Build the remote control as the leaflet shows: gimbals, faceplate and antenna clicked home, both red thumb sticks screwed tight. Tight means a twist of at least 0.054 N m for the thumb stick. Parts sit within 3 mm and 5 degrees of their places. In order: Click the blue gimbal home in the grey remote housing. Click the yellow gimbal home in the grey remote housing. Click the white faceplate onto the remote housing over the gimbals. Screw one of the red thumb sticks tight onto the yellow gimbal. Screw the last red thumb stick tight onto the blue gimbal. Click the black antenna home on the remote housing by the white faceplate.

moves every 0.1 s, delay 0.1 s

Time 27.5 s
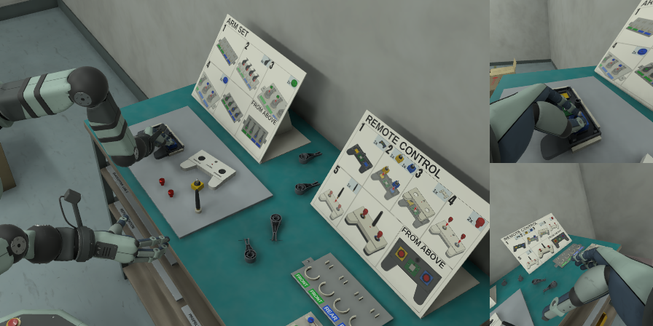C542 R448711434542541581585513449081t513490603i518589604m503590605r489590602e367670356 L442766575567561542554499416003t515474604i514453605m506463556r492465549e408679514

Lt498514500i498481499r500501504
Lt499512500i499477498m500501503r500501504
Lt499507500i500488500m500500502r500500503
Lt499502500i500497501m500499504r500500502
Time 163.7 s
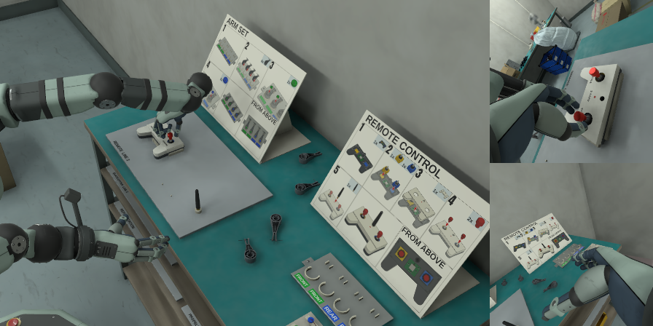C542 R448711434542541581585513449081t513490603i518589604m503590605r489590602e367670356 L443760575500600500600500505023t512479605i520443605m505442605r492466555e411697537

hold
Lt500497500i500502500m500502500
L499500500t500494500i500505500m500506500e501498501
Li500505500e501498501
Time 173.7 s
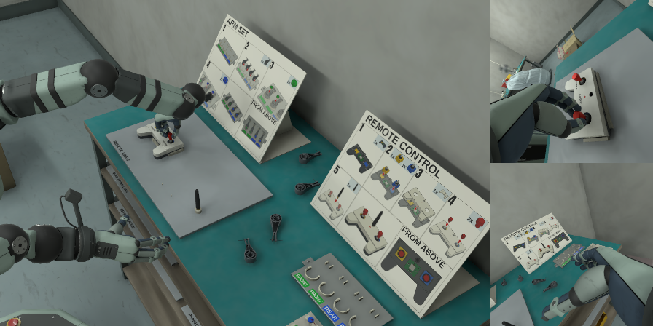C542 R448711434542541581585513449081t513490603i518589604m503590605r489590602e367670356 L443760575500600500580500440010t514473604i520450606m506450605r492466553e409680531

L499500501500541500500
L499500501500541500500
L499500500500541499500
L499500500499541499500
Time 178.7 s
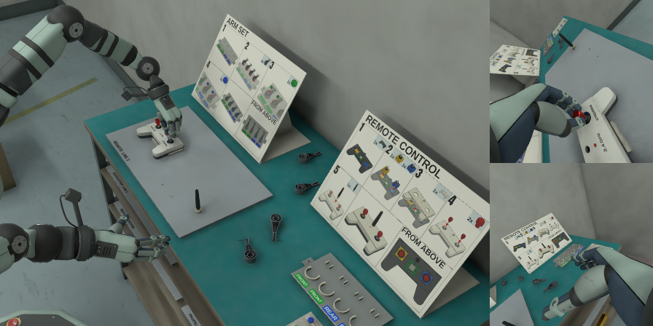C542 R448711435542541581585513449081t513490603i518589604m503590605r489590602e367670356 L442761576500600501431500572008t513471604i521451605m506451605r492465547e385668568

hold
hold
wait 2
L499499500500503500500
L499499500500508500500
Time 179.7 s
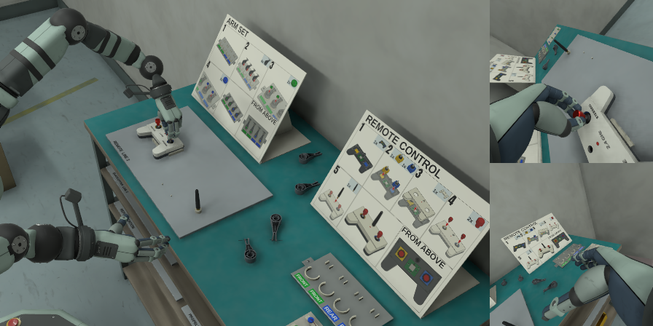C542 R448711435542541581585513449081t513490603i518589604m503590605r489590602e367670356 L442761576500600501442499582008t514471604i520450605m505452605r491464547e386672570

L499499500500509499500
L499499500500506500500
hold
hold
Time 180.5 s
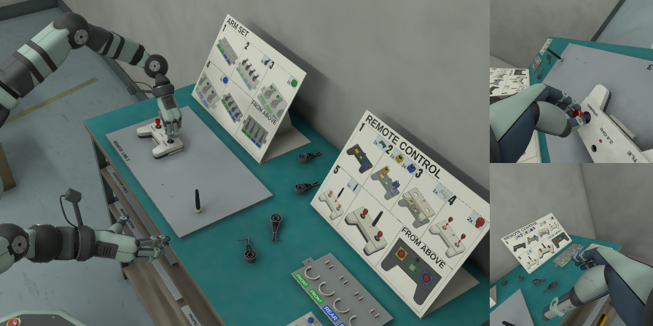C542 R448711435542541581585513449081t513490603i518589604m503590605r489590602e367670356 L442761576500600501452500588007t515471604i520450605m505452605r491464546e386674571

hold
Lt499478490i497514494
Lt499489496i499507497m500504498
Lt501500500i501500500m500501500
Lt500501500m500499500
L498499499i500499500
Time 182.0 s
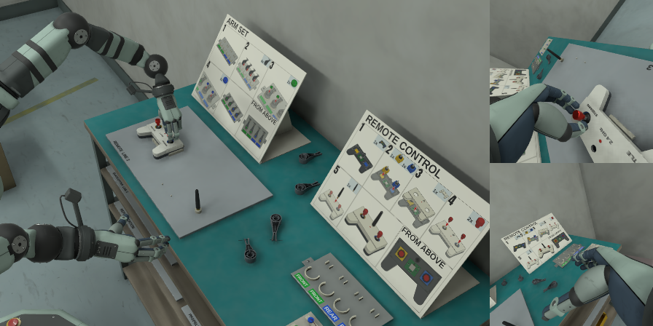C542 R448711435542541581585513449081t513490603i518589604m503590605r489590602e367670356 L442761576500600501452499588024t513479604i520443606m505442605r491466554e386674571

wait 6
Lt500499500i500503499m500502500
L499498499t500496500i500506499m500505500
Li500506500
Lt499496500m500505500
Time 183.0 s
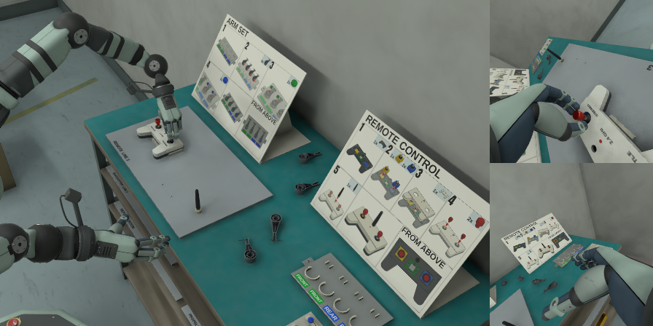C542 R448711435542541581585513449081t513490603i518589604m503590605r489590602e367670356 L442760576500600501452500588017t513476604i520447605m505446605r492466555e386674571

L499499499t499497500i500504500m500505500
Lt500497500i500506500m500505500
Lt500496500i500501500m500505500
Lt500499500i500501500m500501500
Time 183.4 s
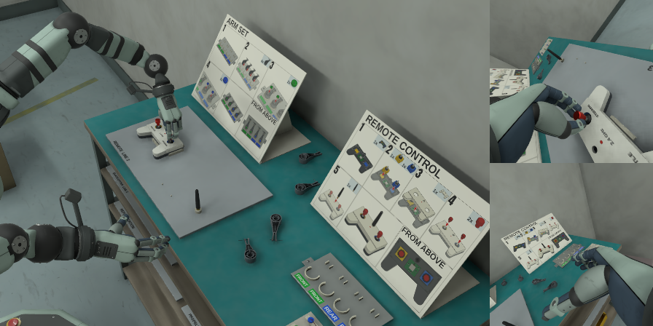C542 R448711435542541581585513449081t513490603i518589604m503590605r489590602e367670356 L443760575500600501452500588011t512474605i520450606m505451606r492466555e386674571

Lt501490497i499506497m500505497r500500499
Lt502481493i498511496m499509495r500500497
Lt502482493i498510496
Lt502482493i498510496
L499499499500501500500t502482493i498511496m500509496r500500498
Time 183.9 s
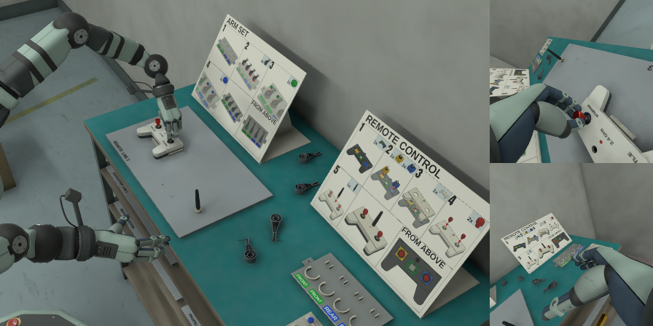C542 R448711435542541581585513449081t513490603i518589604m503590605r489590602e367670356 L442760576500600501452499588008t512472604i520451605m504452605r492466552e386674571

L499499499500507500500r500500498
L499499499500512500500r500500498
L499499500500515500500
L498499500500516500500t501483494m500507497r500500498
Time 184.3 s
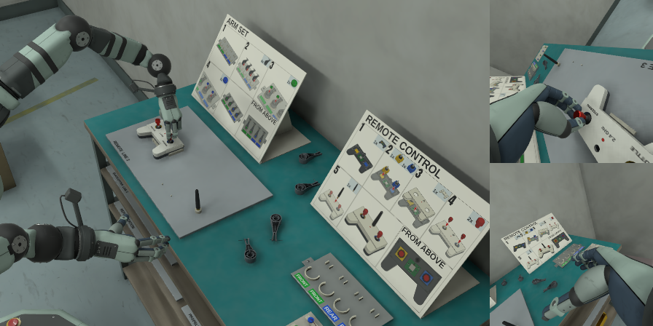C542 R448711435542541581585513449081t513490603i518589604m503590605r489590602e367670356 L443760576500600501465499594007t514472604i521451606m505453605r492466550e387678572

L498499500500516500500
L498499499500515500500t500482493i497512495r500499498
L498499499500511500500t499482493m500508496
L498499499500507500500t499480492i497514495m499509496r500499499
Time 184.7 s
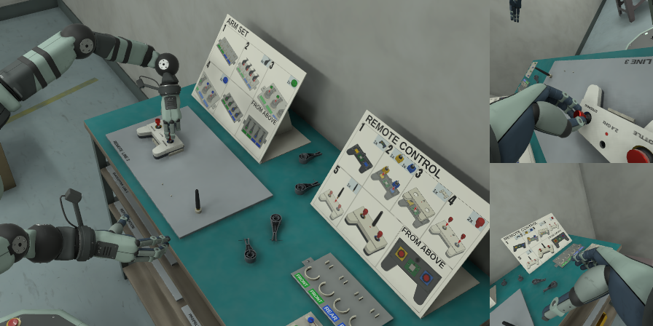C542 R448711435542541581585513449081t513490603i518589604m503590605r489590602e367670356 L443760575500600501485499599007t515471604i520450606m505453605r492465548e388684574

L498499499500505500500t499477490i497515494m499509495r500499499
L498499499500499500500i497516494m499510495
Lr500499499
Lt498477489
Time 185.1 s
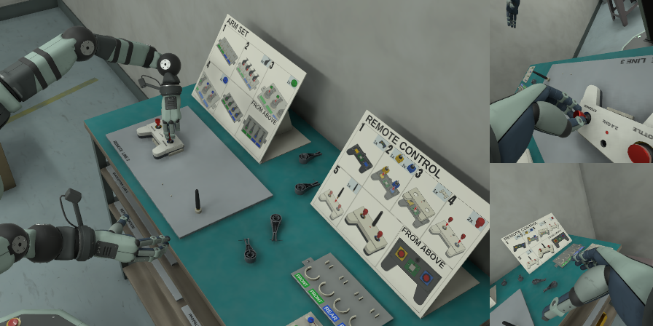C542 R448711435542541581585513449081t513490603i518589604m503590605r489590602e367670356 L443760575500600500486500599006t515471604i520451606m504454605r492464547e388685574

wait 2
L499499499500501500500
L499499499500505500500
L499499499500509500500
L499499499500510499500
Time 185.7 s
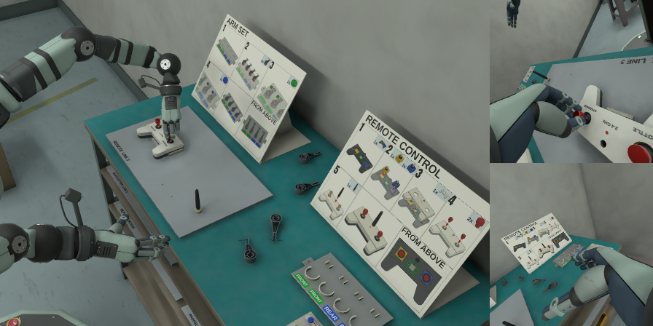C542 R448711435542541581585513449081t513490603i518589604m503590605r489590602e367670356 L443760575500600500491500600006t515471604i520451606m504454605r492464547e388687575

L499498499500509499500t497477490i497515493
L499498499501507500500
L499498499501505500500
L498499499
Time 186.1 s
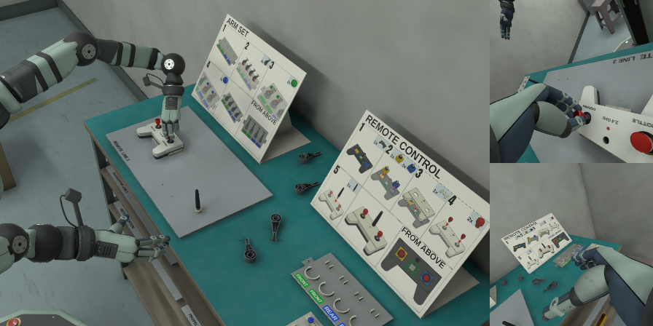C542 R448711435542541581585513449081t513490603i518589604m503590605r489590602e367670356 L443760575500600501502499600006t515471604i521451605m504454605r492464547e389690575

hold
hold
Lt496477489m501509495
hold
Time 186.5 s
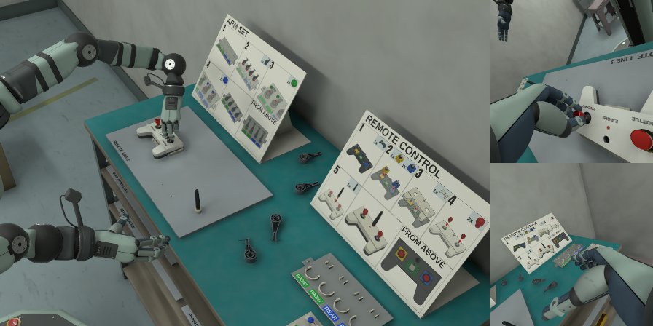C542 R448711435542541581585513449081t513490603i518589604m503590605r489590602e367670356 L443760575500600501504499600006t515471604i521451605m504454605r492464547e389690575

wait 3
Lt495481492i497512495m499507496
Lt498493498i499505499m500503499
Lt500501500i500499500m501500500
Lm501499500
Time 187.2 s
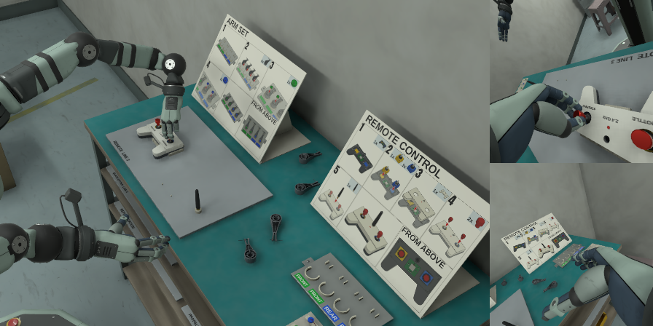C542 R448711435542541581585513449081t513490603i518589604m503590605r489590602e367670356 L443760575501600501504499600008t515472604i522450606m505453605r492464547e389690575

Li499499500
Lt499500500m500499500
Lt500502500i500498500m500497500
Lt499506500i500494499m500491500r500501502
Lt498508500i499492499m499490500r500502505
Lt498505500i499495499r500502506
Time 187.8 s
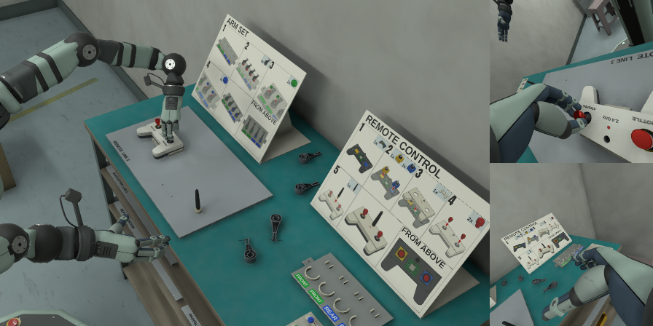C542 R448711435542541581585513449081t513490603i518589604m503590605r489590602e367670356 L442760575500600501504499600018t514476604i521446605m506446605r492464548e389690575

Lt499501500m500498500r500501505
Li500501500r500500504
hold
L499499499m500501500
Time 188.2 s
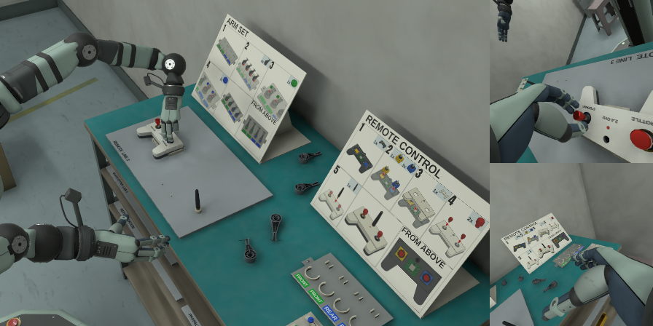C542 R448711435542541581585513449081t513490603i518589604m503590605r489590602e367670356 L442760575500600501504499600025t513479604i520442605m505442605r492466554e389690575

hold
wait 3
L499499498
hold
hold
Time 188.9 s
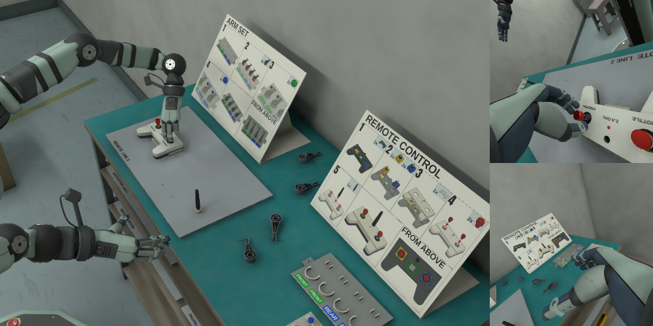C542 R448711435542541581585513449081t513490603i518589604m503590605r489590602e367670356 L443760575500600501504499600024t513479604i520443605m505443605r492466555e389690575

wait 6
L498493499t499501500i499499500m500499500
L499486498
L501477492i500499500
L504470485500499500500
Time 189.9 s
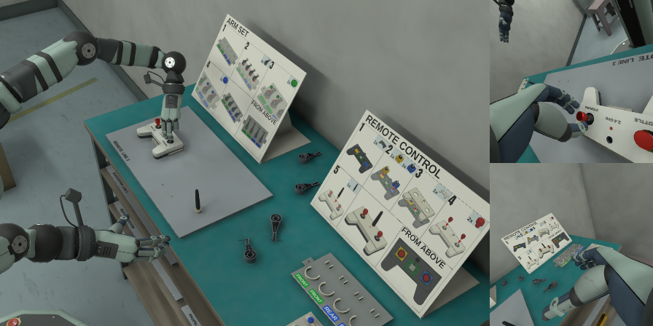C542 R448711435542541581585513449081t513490603i518589604m503590605r489590602e367670356 L443757575500600501504499600025t513480604i520442605m505442605r492466555e388687574

L507463478500494500500
L508459472500487500500
L510462465500477500500
L513470459500468500500
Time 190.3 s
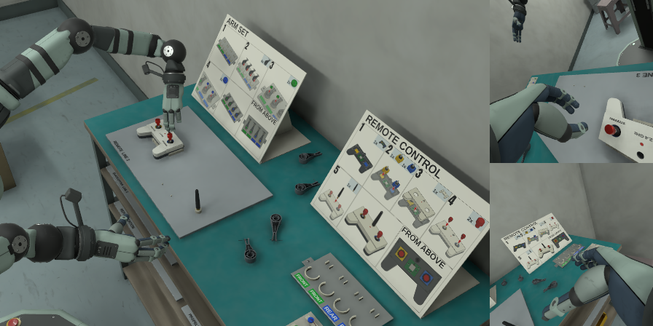C542 R448711435542541581585513449081t513490603i518589604m503590605r489590602e367670356 L446742565500600501491499600025t512480604i520442605m505442605r492466555e387670567

L515481455500462500500
L516491453500460500500
L516497452500460500500
L516499452500460500500
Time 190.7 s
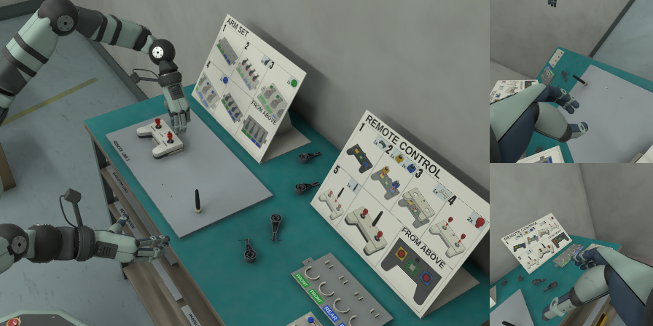C542 R448711435542541581585513449081t513490603i518589604m503590605r489590602e367670356 L453735546500600501440499580025t512480604i520442605m505442605r492466555e386651547

L516500452500460500500
L516502452501460499500e497486447
L517507453501461499500e501495444
L516513455500464499500e507504443
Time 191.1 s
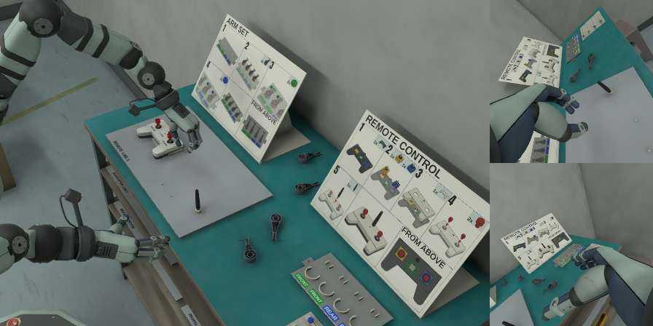C542 R448711434542541581585513449081t513490603i518589604m503590605r489590602e367670356 L461736526500600501406500534025t512480604i520442605m505442605r492466555e384644524

L514520460500472500500
L511525468500481500500
L508523479500489500500
L504518489
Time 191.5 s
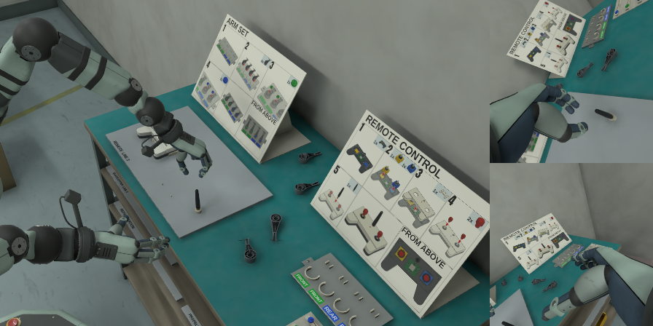C542 R448712434542541581585513449081t513490603i518589604m503590605r489590602e367670356 L467744510500600501400500498025t512480604i520442605m505442605r492466555e389650508

L501509496
hold
hold
hold
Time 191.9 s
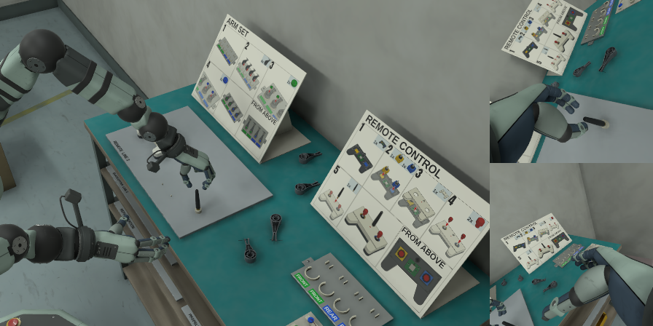C542 R448711434542541581585513449081t513490603i518589604m503590605r489590602e367670356 L468748508500600501400500496025t512480604i520442605m505442605r492466555e391652507

hold
hold
L499500502
L499500503
hold
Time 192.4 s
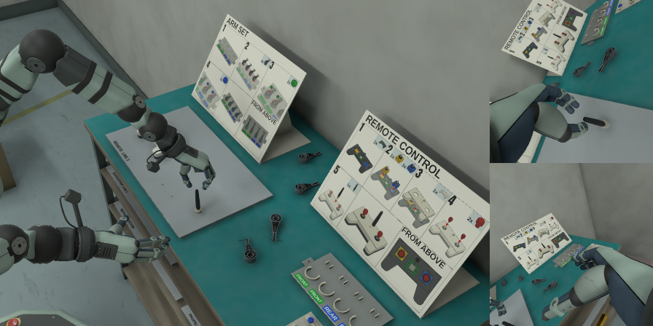C542 R448711434542541581585513449081t513490603i518589604m503590605r489590602e367670356 L468748508500600500400500497025t512480604i520442605m505442605r492466555e391652507

L499499502
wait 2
Li499499501
Lt500505502i499493502m499505497
Lt500516502i497482502m499517484
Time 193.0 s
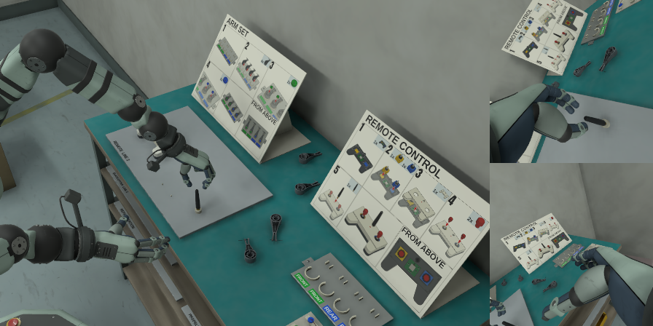C542 R448711434542541581585513449081t513490603i518589604m503590605r489590602e367670356 L468748509500600500400500497027t512481605i520440606m505443605r492466555e391652507

Lt500525500i496475499m499520470
Lt501525498i495477497m500515465
Li495486497m500506476
Lt500509498m501500487
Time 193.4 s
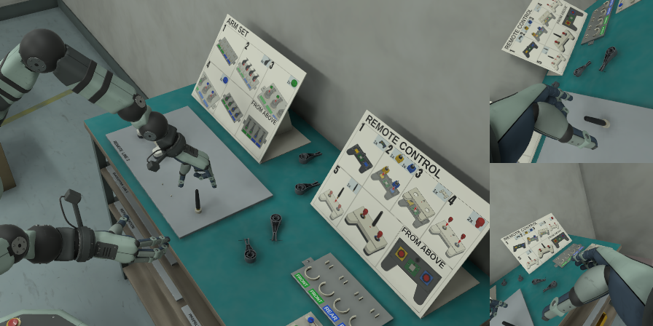C542 R448711434542541581585513449081t513490603i518589604m503590605r489590602e367670356 L468748509500600500400500497057t513507604i515413605m504463568r492466555e391652507

Lm501500494
hold
hold
hold
hold
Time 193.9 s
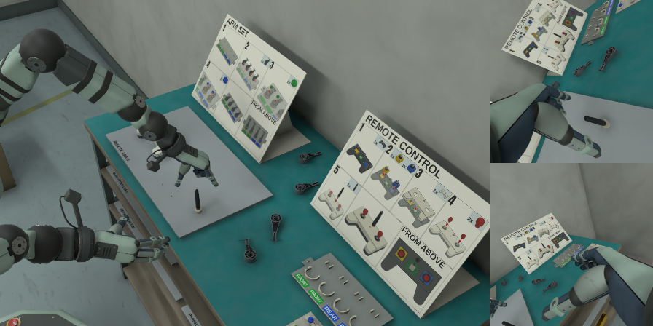C542 R448711434542541581585513449081t513490603i518589604m503590605r489590602e367670356 L468748509500600500400500497060t513511603i513413604m505463563r492466555e391652507

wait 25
L499505500t500493501i500503501
L498510500499500499500t500489501i500506501
L498514500t500487501i500509501
L498514500t500488500i500510500
L499512500t500489500i500510499
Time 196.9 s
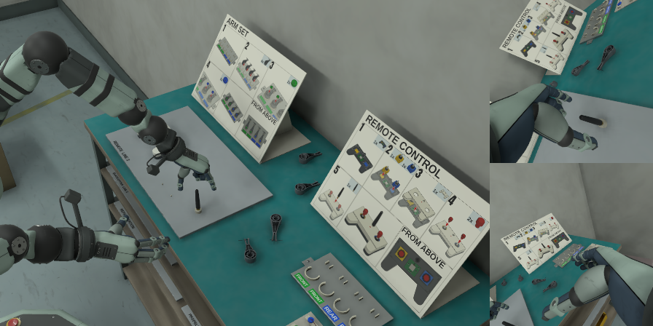C542 R448711434542541581585513449081t513490603i518589604m503590605r489590602e367670356 L468752508500600500400500497044t513499604i513421606m505463563r492466555e393654507

L499508501t500489500i500510500
L499504501t500488500i500510500
Lt500489500i500511500
Lt500501500i500502500
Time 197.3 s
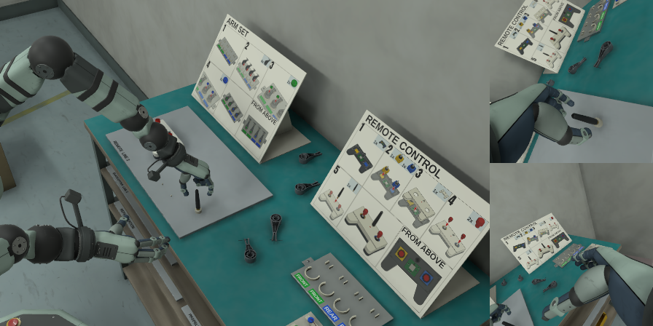C542 R448711434542541581585513449081t513490603i518589604m503590605r489590602e367670356 L468756508501600500400501497025t513486604i513433606m505463563r492466555e394656507

L499499501t500495499i500508499m500500499
Lt500501500i500502500m499500500
Lt500497500i500505500
Li500502500
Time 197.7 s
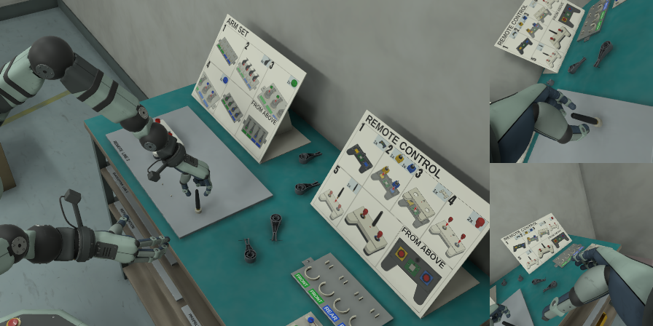C542 R448711434542541581585513449081t513490603i518589604m503590605r489590602e367670356 L468756508501600500400500497019t513483604i513440605m505463562r492466555e394656507

Lt501488498i501513497m500500498r500500499
Lt500499500i500502500m501500500r500500501
Lt500497500i500503500
Lt499499501i499500501m500500501
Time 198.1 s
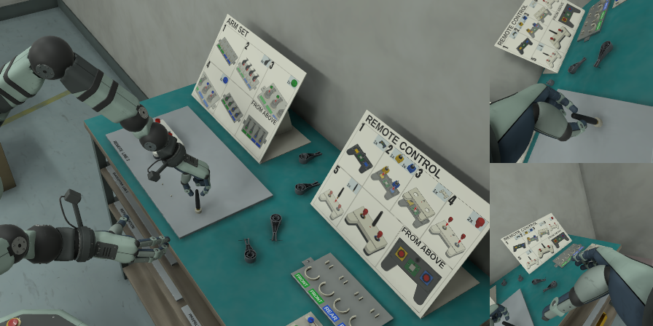C542 R448711434542541581585513449081t513490603i518589604m503590605r489590602e367670356 L468756508501600500400501497011t513478604i513445605m505464562r492466555e394656507

hold
Lt500496500i500503500
Lt500495500i500504500
Lt500495500
